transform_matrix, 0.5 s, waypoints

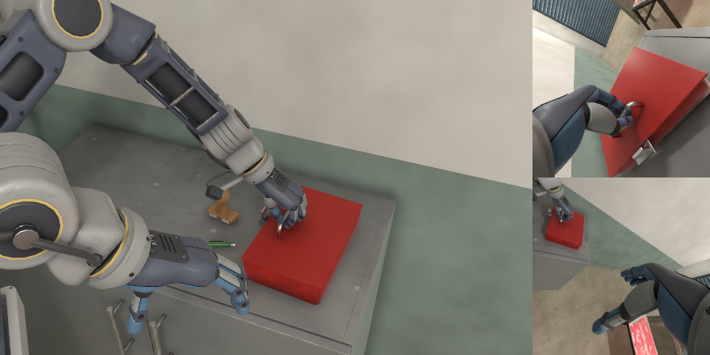R 496 -80 345, 0 0 -100, 100 0 0, 81, tips 13 -10 103, 18 89 104, 3 90 105, -11 90 102. L 766 244 75, 15 13 -98, -65 76 0, 0, tips 13 -33 103, 18 -45 104, 4 -47 105, -11 -48 103. Camera 437 -411 774, 31 71 -63, 92 -40 0
right matrix: -0.001 1.000 -0.002 0.496 1.000 0.001 0.000 -0.080 0.000 -0.002 -1.000 0.345; gripper: 0.081; thumb: 0.013 -0.010 0.103; index: 0.018 0.089 0.104; middle: 0.003 0.090 0.105; ring: -0.011 0.090 0.102
left matrix: -0.744 -0.650 0.155 0.766 -0.636 0.760 0.134 0.244 -0.205 0.001 -0.979 0.075; gripper: 0.000; thumb: 0.013 -0.033 0.103; index: 0.018 -0.045 0.104; middle: 0.004 -0.047 0.105; ring: -0.011 -0.048 0.103

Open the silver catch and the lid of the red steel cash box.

left matrix: -0.745 -0.650 0.149 0.768 -0.630 0.759 0.166 0.244 -0.221 0.030 -0.975 0.081; thumb: 0.015 -0.048 0.097; index: 0.017 -0.036 0.101; middle: 0.004 -0.042 0.103; ring: -0.010 -0.041 0.101
